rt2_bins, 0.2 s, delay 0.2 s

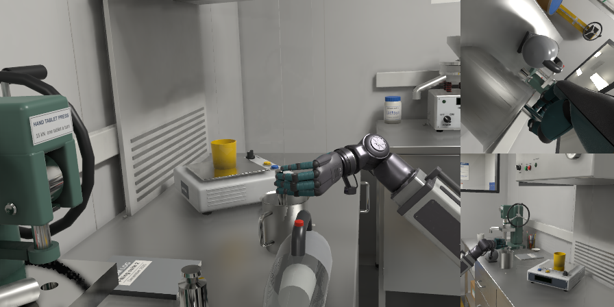R 469 -349 1006, 77 -63 -8, 62 77 -13, 12, tips 15 34 122, 22 61 122, 4 61 123, -12 61 119, -28 58 108. Camera 1062 494 1315, -48 -85 -22, -86 50 -6

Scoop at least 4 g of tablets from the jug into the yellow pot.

0 128 128 128 128 128 128 255 128 128 128 128 128 128 128 128 128 128 128 128 128 128 128
